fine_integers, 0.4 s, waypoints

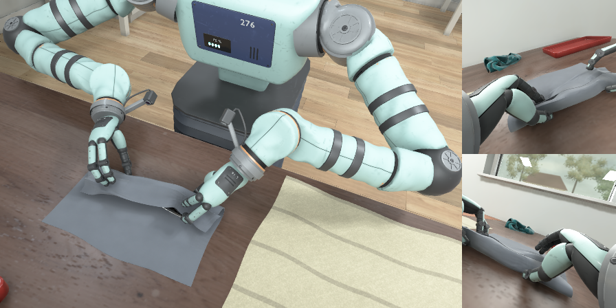R 503 -71 31, 42 58 -70, 85 0 52, 45, tips 13 9 105, 17 66 105, 4 67 105. L 501 71 21, 7 -57 -82, -100 0 -8, 18, tips 13 -18 105, 18 -39 104, 4 -56 106. Base. Camera 839 237 519, -69 -20 -70, -37 92 9
50280,-7051,3076,-18274,-21909,-11964,4484,1325,899,10457,1722,6596,10520,380,6691,10537,50108,7078,2119,18782,-19184,6745,1768,1289,-1761,10484,1762,-3929,10449,401,-5648,10579,0,0,0

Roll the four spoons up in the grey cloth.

50219,-6965,2681,-18295,-21833,-11810,3186,1232,1529,10459,1768,5801,10523,382,5888,10535,50108,7038,1926,18776,-19169,6695,298,1378,-3250,10172,1644,-3401,10249,404,-5056,10385,6,1,0
